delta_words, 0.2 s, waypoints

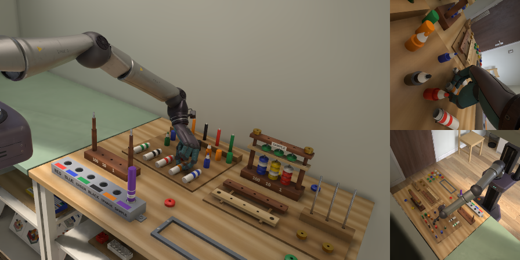R 21 590 978, -24 92 -31, 78 0 -63, 17, tips 15 32 123, 24 64 125, 6 63 124, -10 40 65, -21 39 59. Base. Camera 616, 5 42 91, 99 -11 0

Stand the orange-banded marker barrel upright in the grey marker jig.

R up 1 near 1 close 17t503530488i498484495m499486495r500500497l501500498 B500500500
